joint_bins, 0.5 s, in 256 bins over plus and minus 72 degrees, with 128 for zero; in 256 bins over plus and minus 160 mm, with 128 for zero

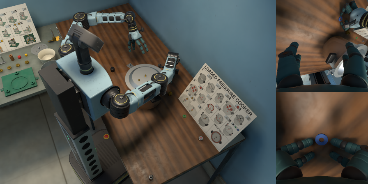R joints 79 4 -96 37 89 -77 8, 604 -80 -6, 0 0 -100, 89 45 0, 34, tips 19 -25 110, 19 25 110, -19 26 110, -19 -25 110. L joints 96 48 -90 91 -65 79 -41, 504 138 185, -5 -43 -90, 14 -90 42, 112, tips 18 66 131, 19 -66 131, -19 -66 131, -19 66 131. Torso joints 650. Base. Camera -290 -797 1282, 40 47 -78, 76 -65 0

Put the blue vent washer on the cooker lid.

128 128 128 128 128 128 128 39 128 134 128 128 123 128 128 123 128 128 134 128 128 128 128 128 128 128 128 255 128 128 128 128 128 128 128 128 128 128 128 128 128 128 128 128
